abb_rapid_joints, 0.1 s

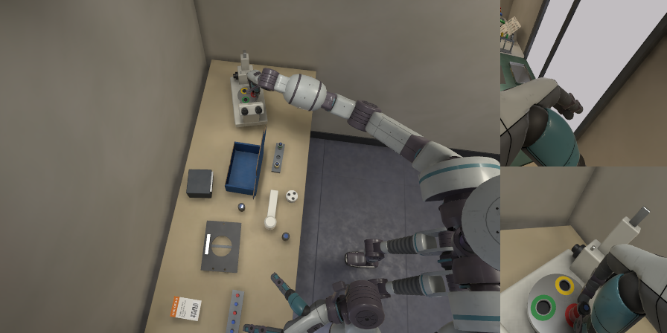R joints 54 51 -7 64 18 -77 52, 729 -826 101, 1 0 -100, 39 -92 1, 8, tips 18 37 154, 26 75 155, 9 56 87. L joints 83 35 -29 133 20 -115 120, 689 180 578, 78 -42 -47, -47 -88 1, 119, tips 21 14 152, 30 -130 154, 6 -130 154. Torso joints 493. Base. Camera 709 177 1518, 2 -38 -92, -100 -2 -2
T_ROB_R: MoveAbsJ [54.0,51.2,-6.9,64.4,17.8,-76.9,52.2], vmax, fine, tool0;
T_ROB_R: g_MoveTo 7.8;
T_ROB_R: Set_thumb [17.5,37.3,153.5];
T_ROB_R: Set_index [25.9,75.0,154.8];
T_ROB_R: Set_middle [8.8,56.0,86.9];
T_ROB_L: MoveAbsJ [82.8,35.0,-29.0,133.1,19.6,-114.7,120.1], vmax, fine, tool0;
T_ROB_L: g_MoveTo 119.0;
T_ROB_L: Set_thumb [21.4,13.6,151.9];
T_ROB_L: Set_index [29.9,-129.7,153.6];
T_ROB_L: Set_middle [5.8,-130.2,154.5];
Set_torso [493.1];
Set_base [0.0,0.0,0.0];

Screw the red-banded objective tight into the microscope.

T_ROB_R: MoveAbsJ [54.1,51.1,-7.0,64.4,17.8,-77.0,52.2], vmax, fine, tool0;
T_ROB_R: g_MoveTo 0.2;
T_ROB_R: Set_thumb [21.5,37.3,153.5];
T_ROB_R: Set_index [23.9,77.0,154.8];
T_ROB_R: Set_middle [8.8,56.0,86.2];
T_ROB_L: MoveAbsJ [82.7,35.0,-28.9,133.1,19.6,-114.6,120.1], vmax, fine, tool0;
Set_base [0.0,0.1,0.0];
